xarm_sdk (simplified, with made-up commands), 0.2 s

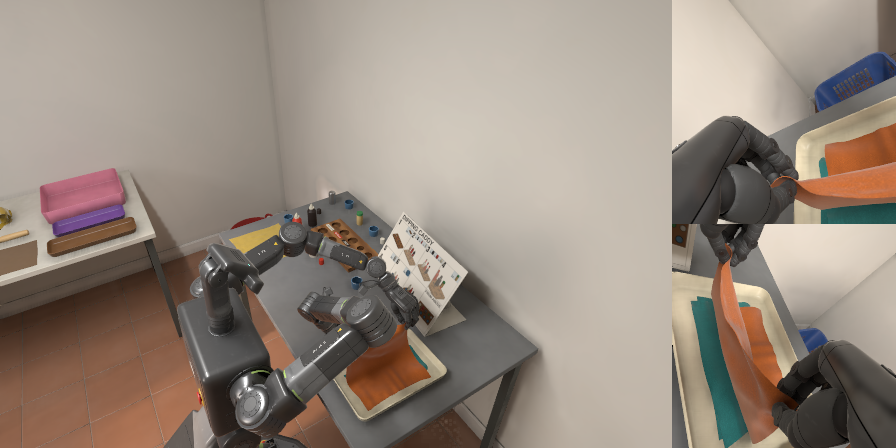R 374 -40 138, 3 -3 -100, 71 -70 4, 0, tips 16 47 121, 21 57 125, 4 54 124, -13 52 121, -27 54 109. L 594 -37 137, 6 -22 -97, -30 93 -22, 0, tips 15 -45 122, 22 -55 125, 4 -55 123, -12 -52 122, -28 -55 109. Base. Camera -76 -811 1281, 38 72 -58, 87 -49 -2
right.set_servo_cartesian([373.8, -40.3, 137.8, 177.7, 0.0, 45.2])
right.set_gripper_position(0)
right.move_thumb(15.9, 46.5, 120.7)
right.move_index(20.7, 57.4, 125.1)
right.move_middle(3.8, 53.6, 123.5)
right.move_ring(-12.6, 51.7, 121.4)
right.move_little(-27.2, 54.1, 109.4)
left.set_servo_cartesian([593.6, -37.0, 136.6, -167.1, -0.5, -161.9])
left.set_gripper_position(0)
left.move_thumb(15.2, -44.9, 121.6)
left.move_index(21.6, -55.5, 125.0)
left.move_middle(3.7, -55.3, 123.3)
left.move_ring(-12.4, -51.9, 121.9)
left.move_little(-27.8, -54.7, 109.3)
base.move(0.0, 0.0, 0.0)

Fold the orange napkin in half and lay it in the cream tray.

right.set_servo_cartesian([373.7, -31.4, 129.3, 177.8, -0.2, 45.2])
right.move_thumb(16.4, 52.3, 118.7)
right.move_index(20.1, 48.2, 121.7)
right.move_middle(3.9, 52.6, 123.0)
right.move_ring(-12.6, 51.8, 121.4)
right.move_little(-27.1, 54.0, 109.4)
left.set_servo_cartesian([593.2, -27.6, 128.6, -167.2, -0.5, -161.9])
left.move_thumb(17.2, -53.7, 118.0)
left.move_index(20.7, -47.9, 122.2)
left.move_middle(3.8, -54.2, 122.9)
left.move_ring(-12.4, -51.8, 122.0)
base.move(0.0, 0.1, 0.0)
